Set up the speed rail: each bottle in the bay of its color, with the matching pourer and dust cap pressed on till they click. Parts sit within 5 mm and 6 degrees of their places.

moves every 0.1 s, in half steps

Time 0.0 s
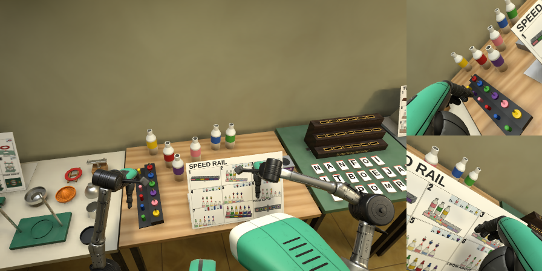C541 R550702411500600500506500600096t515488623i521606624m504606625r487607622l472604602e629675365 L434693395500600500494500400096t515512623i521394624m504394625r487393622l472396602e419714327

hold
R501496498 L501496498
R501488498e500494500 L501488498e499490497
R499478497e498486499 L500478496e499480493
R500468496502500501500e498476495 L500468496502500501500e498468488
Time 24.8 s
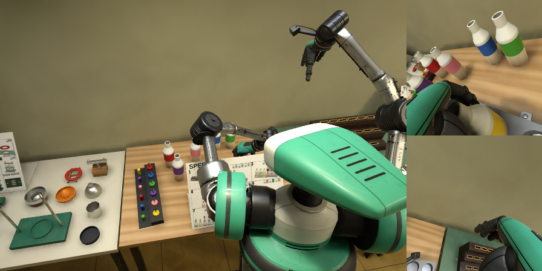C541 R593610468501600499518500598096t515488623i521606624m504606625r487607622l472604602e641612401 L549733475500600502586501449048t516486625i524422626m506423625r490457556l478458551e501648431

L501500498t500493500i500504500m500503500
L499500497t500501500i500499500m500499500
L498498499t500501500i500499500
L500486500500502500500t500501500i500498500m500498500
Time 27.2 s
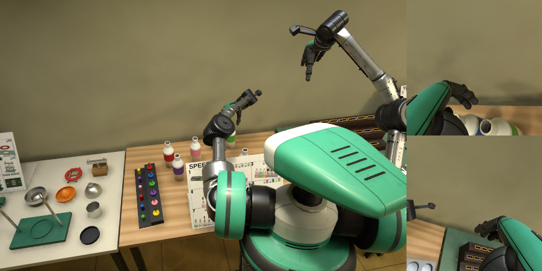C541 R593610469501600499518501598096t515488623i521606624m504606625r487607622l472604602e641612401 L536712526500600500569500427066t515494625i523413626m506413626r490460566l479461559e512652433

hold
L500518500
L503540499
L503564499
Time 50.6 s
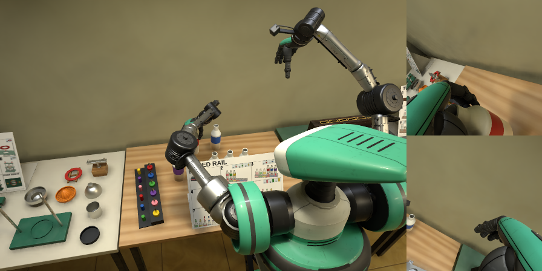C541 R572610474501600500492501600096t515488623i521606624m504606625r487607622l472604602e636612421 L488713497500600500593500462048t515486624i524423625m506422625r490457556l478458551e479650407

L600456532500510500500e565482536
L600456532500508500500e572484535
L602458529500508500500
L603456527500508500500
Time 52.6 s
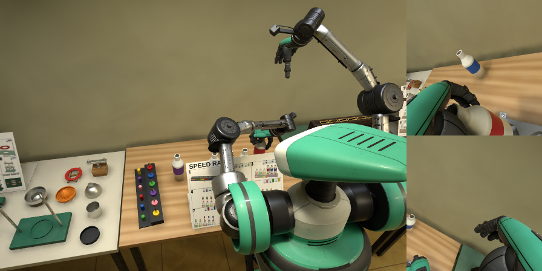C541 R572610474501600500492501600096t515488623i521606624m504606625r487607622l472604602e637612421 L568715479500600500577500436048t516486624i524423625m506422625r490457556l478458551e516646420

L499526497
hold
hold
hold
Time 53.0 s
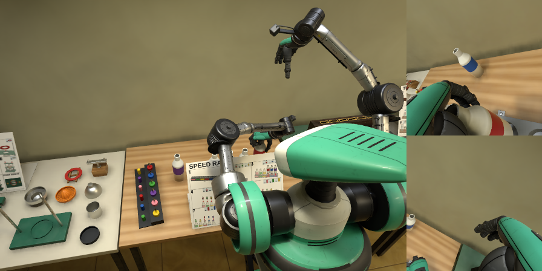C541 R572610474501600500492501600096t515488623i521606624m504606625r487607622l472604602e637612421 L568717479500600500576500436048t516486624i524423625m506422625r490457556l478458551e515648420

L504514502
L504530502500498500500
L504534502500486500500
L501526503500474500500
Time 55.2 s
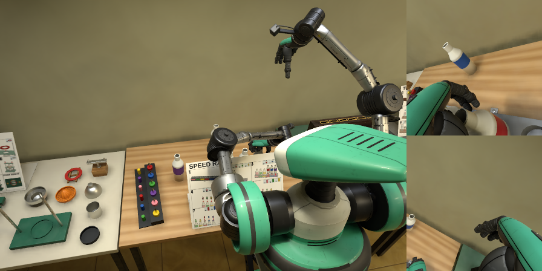C541 R572610474501600499492501600096t515488623i521606624m504606625r487607622l472604602e636612421 L568726479500600501574501432056t516490625i524419626m506418626r490457556l478459551e514658421

L496410503499524502500r500502506l500501503e471448491
L489416508498526499500t499502500i499497500r500501504l501502503e467450490
L472436524498526499500r500501507l501501504e456468488
L454458541500526500500r500501505e452484488
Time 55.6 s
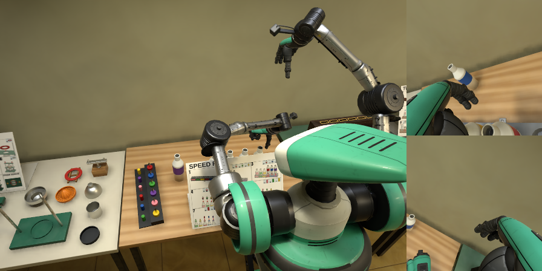C541 R573610474501600500492500600096t515488623i521606624m504606625r487607622l472604602e637612421 L566709482499600500560501420067t515494625i524413626m506413626r490459562l479461556e507648419

L435478559500526500500t500499500r500501503l500499503e446498487
L423488568500526500500r500500502l500500502e448502486
L420502571498526499500r500500501e451510486
L419504573501526498500e459510488
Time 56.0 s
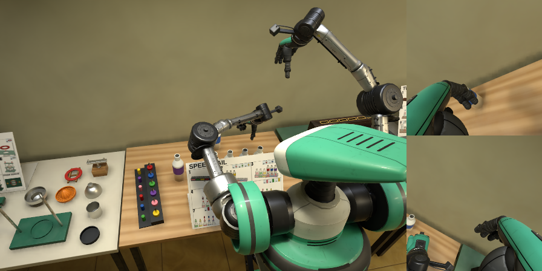C541 R572610474501600500492500600096t515488623i521606624m504606625r487607622l472604602e636612421 L550706495499600500543500410066t515494625i523413626m506413626r490460566l478461559e496648416

L420512571501526498500
L420510571503526499500
L419512573502526501500
L419514573500526500500
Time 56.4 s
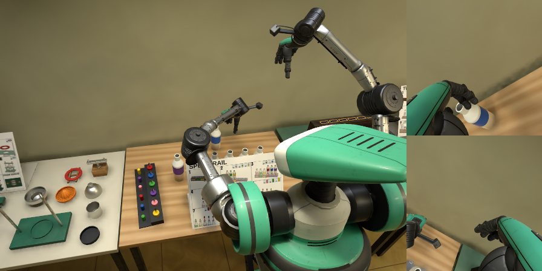C541 R572610474501600500492500600096t515488623i521606624m504606625r487607622l472604602e636612421 L532708510499600500525500403066t515494625i523413626m506413626r490460566l478461560e491653414

L426514567501526498500
L432512561503524499500
L448508547503520499500
L465506532502514501500
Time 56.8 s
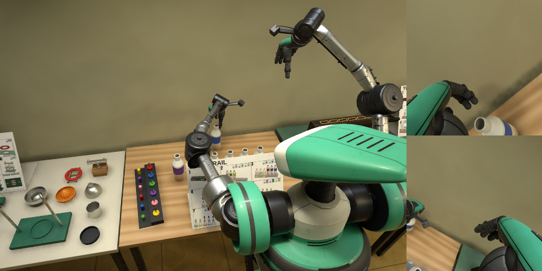C541 R572610474501600500492500600096t515488623i521606624m504606625r487607622l472604602e636612421 L518711522500600500508500400066t515494625i523413626m506413626r490460566l478461560e494659416

L484504517502508501500
hold
hold
hold
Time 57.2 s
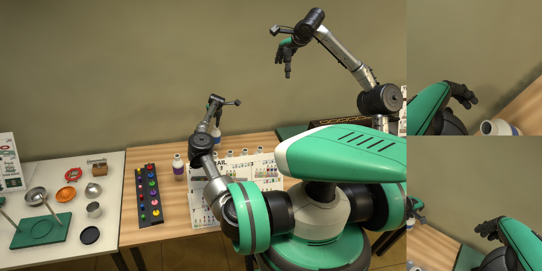C541 R572610474501600500492501600096t515488623i521606624m504606625r487607622l472604602e636612421 L516711524499600500504500400066t515494625i523413626m506413626r490460566l478461560e496660417

L499518497
L498540495499500497500e495512497
L500566496e500524500
L500580500e508534502
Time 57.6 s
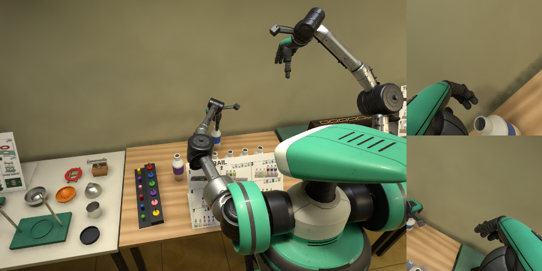C541 R572610474501600500492500600096t515488623i521606624m504606625r487607622l472604602e636612421 L515719523500600500504500400066t515494625i523413626m506413626r490460566l478461560e495663417

L502582501e513538500
L500566500t500498500i500502500m500503500
L500544500t500496500i500504500m500505500
L501526498t500496500i500504500
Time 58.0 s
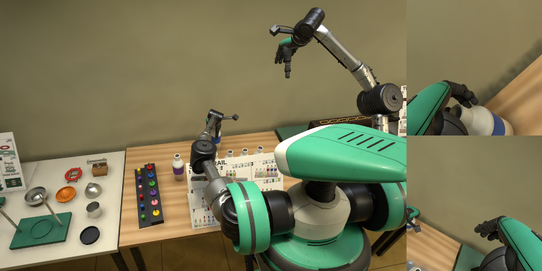C541 R572610474501600500492501600096t515488623i521606624m504606625r487607622l472604602e636612421 L515733523501600500504500400064t515493625i523414626m506414626r490460566l478461560e498670417

L500508500t500496500i500504500m500505500
Lt500496500i500504500m500505500
L500500500t500496500i500505500m500505500
Lt500496500i500505500m500506500
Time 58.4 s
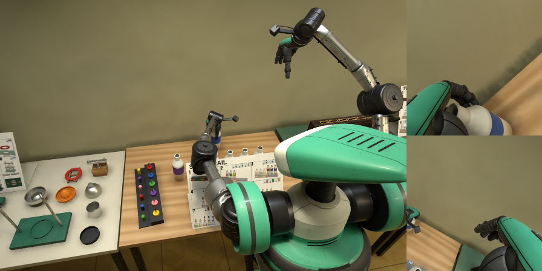C541 R572610474501600500492501600096t515488623i521606624m504606625r487607622l472604602e636612421 L515735523501600500504500400053t515488625i523420626m506421626r490460566l478461560e498670417

Lt500501500i500505500m501500500
Lt500500499i500501500m500501500
Lt500490499i500503499m500505498r500500499l500500499
Lt501479497i499507499m500510497r500500497l501500497
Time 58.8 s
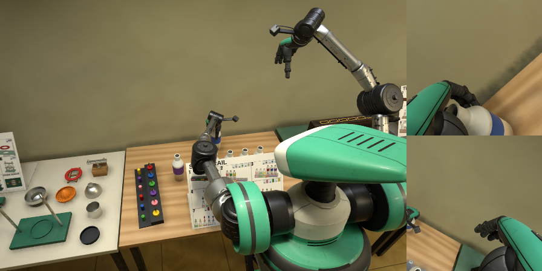C541 R572610474501600500492501600096t515488623i521606624m504606625r487607622l472604602e636612421 L516735523500600500504500400050t515488624i524422625m506422625r490460566l478461559e498670417

L500498500t502473495i499511498m500513496
L504486497500502500500t502475496i499511498m500512497r500500497l501499497
L510474494500504500500t501475496i499513498m500514497r500500497l501499497
L535470485500508500500r500500497
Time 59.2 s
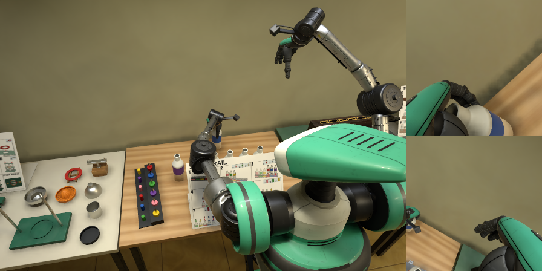C541 R572610474501600499492501600096t515488623i521606624m504606625r487607622l472604602e636612421 L517732523500600500502500400048t515486624i524423625m506423625r490460561l479460555e497669417

L563472479500512500500t501475495r500500497l500500498
L584474481500514500500r500500497l500500498
L597478488500514500500e530484511
L604478496500516500500
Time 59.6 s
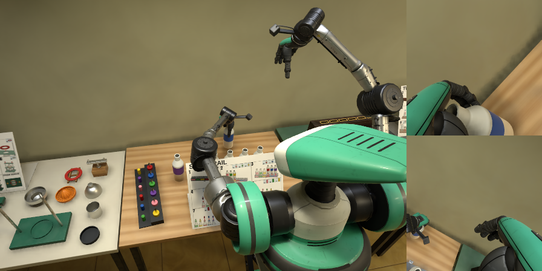C541 R572610474501600500492501600096t515488623i521606624m504606625r487607622l472604602e636612421 L536727520500600500492500400048t515486624i524423625m506423626r491460558l479460553e498666418

L606478501500516500500t502474495r500499498l500499499
L606482501500516500500
L604482500500516500500
L604480496500516500500r499499499l500499499
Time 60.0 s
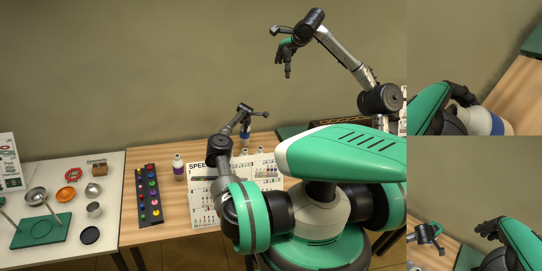C541 R572610474501600499492501600096t515488623i521606624m504606625r487607622l472604602e636612421 L558723521500600500480500402048t515486624i524423625m506423626r491459557l479459552e513665421

L603480489502516501500
L598480472502516501500e542486502
L590482457500516500500r500498499e515488501
L575484435500514500500e480494503
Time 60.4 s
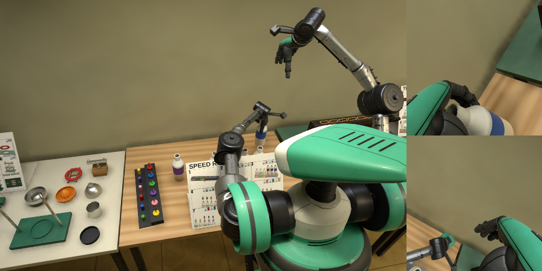C541 R573610474501600500492501600096t515488623i521606624m504606625r487607622l472604602e636612421 L579719514500600500469500405048t515486624i524423625m506423626r490458556l478458551e522664422

L558486420500514500500e453492500
L536486406500516500500e436484498
L522494398498516499500e433486494
L509496401498516499500e435488491
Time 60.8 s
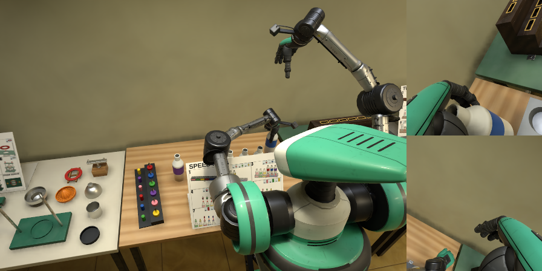C541 R572610474501600500492501600096t515488623i521606624m504606625r487607622l472604602e636612421 L587717495500600501458501409048t515486624i524423625m506423626r490457556l478458551e510661421

L499500411497516501500
L495504432497512501500
L496506455497508501500
L496506478498506499500
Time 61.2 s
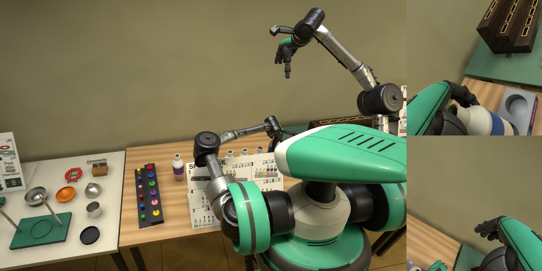C541 R572610474501600500492501600096t515488623i521606624m504606625r487607622l472604602e636612421 L587717483500600501452501413048t515486624i524423625m506423626r490457556l478458551e501660419

hold
hold
L500498500
L500500500499500502500
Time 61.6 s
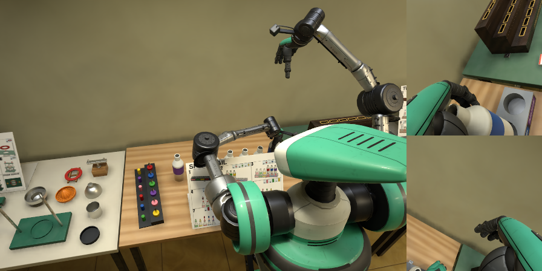C541 R572610474501600500492501600096t515488623i521606624m504606625r487607622l472604602e636612421 L586718482500600501450500413048t515486624i524423625m506423626r490457556l478458551e500661418

L502512501
L504526500498496504500
L504530500499486502500
L502524501500474500500
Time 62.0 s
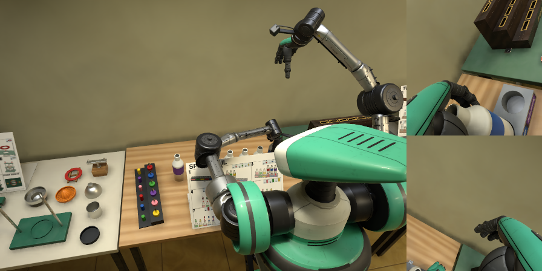C541 R572610474501600500492501600096t515488623i521606624m504606625r487607622l472604602e636612421 L587723482499600499456499410048t515486624i524423625m506423626r490457556l478458551e502663419

L500520500500468500500e518500505
L498520499500470500500
L500530500500480500500
L500542500
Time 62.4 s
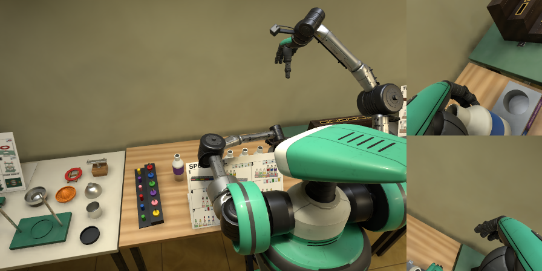C541 R572610474501600500492501600096t515488623i521606624m504606625r487607622l472604602e636612421 L587727482499600499473499404048t515486624i524423625m506423626r490457556l478458551e505664420

L500540500
L501528498
L499514497
hold
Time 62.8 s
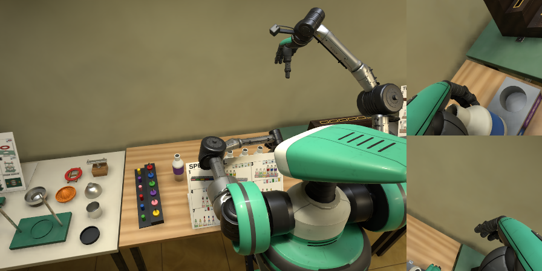C541 R572610474501600500492500600096t515488623i521606624m504606625r487607622l472604602e636612421 L587733482499600499473499404048t515486624i524423625m506423625r490457556l478458551e506667420

L500506500
hold
Lt502480497i499509499m500510498
L498502499t501493500i500503500m500503500
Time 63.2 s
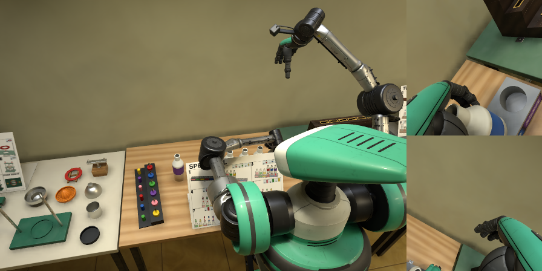C541 R572610474501600500492500600096t515488623i521606624m504606625r487607622l472604602e636612421 L587733482499600499473499404048t515487624i524423625m506423625r490457556l478458551e506667420

L498500499t500501500i500499500m500499500
L500500500t500501500i500499500m500499500
L501496498t500501500i500498500m500498500
L501482498500498500500t500501500i500497500m500498500
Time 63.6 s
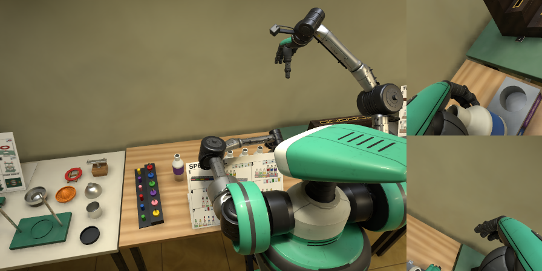C541 R572610474501600499492501600096t515488623i521606624m504606625r487607622l472604602e636612421 L587733482499600499473498404053t516489624i524421625m506421626r490457556l478458551e506667420

L500464500t500505500i500494500m500493500r500501501l500501501
L500436500500498500500t500506500i500492500m500492500r500501502e497464501
L498416499500496500500t500504500r500502506l501502505e496454500
L487408500500494500500r500501504l501501504e486452497
